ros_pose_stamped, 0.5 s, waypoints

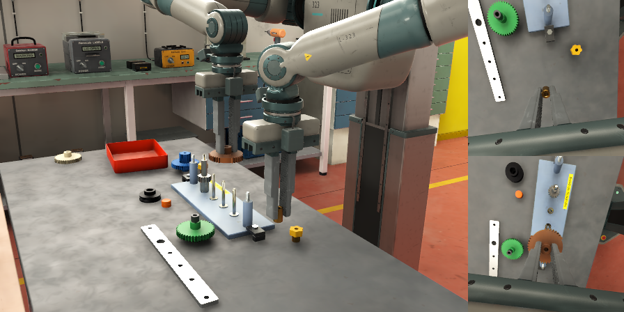R 478 110 966, 1 0 -100, -100 0 -1, 21. L 504 367 920, 0 0 -100, -100 0 0, 16. Base. Camera 958 1065 1286, -44 -84 -30, -89 46 0
right_pose: {position: {x: 0.4784, y: 0.1096, z: 0.9657}, orientation: {x: -0.708, y: 0.707, z: -0.001, w: 0.003}}
right_gripper: {position: 0.0208}
left_pose: {position: {x: 0.5038, y: 0.3670, z: 0.9195}, orientation: {x: -0.707, y: 0.707, z: -0.002, w: 0.001}}
left_gripper: {position: 0.0160}
base: {forward: 0.0000, left: 0.0000, turn_left: 0.000}

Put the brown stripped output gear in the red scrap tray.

right_pose: {position: {x: 0.5053, y: -0.0924, z: 0.9497}, orientation: {x: -0.707, y: 0.707, z: 0.000, w: 0.000}}
right_gripper: {position: 0.0000}
left_pose: {position: {x: 0.5040, y: 0.3663, z: 0.9198}, orientation: {x: -0.707, y: 0.707, z: -0.002, w: 0.002}}
left_gripper: {position: 0.0000}
base: {forward: 0.0001, left: 0.0001, turn_left: 0.000}
